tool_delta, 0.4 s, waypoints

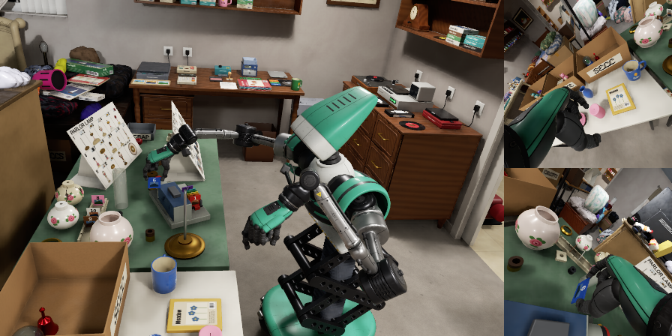R -322 785 1360, -16 99 1, -94 -14 -29, 30, tips 16 16 124, 15 76 126, 6 45 63, -10 43 56, -22 41 51. L 77 657 834, -1 100 0, 95 0 33, 37, tips 15 -11 124, 15 -83 126, 6 -43 74, -10 -40 66, -21 -39 60. Base. Camera 1701, 4 46 89, 100 -8 0

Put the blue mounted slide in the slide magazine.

R463426483498505488485t501512499i501488499m500499501r500500500l500500500 L500501500500500500501t499500500i500500500m500500500r500500499l500500500 B500500500
